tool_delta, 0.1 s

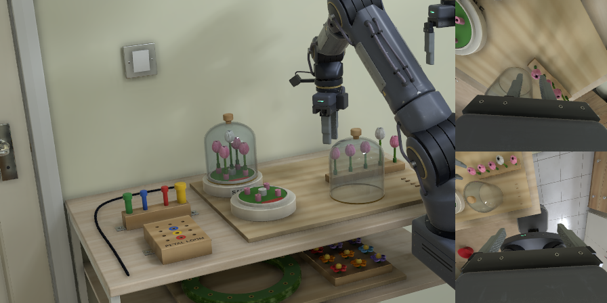R 501 331 1654, 0 100 0, 97 0 25, 110. L 223 535 1749, 0 100 -1, 48 0 88, 35. Base. Camera 673, -2 30 95, 100 7 0

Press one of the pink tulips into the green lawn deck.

R500500500 L494515509500500506500 B500500500
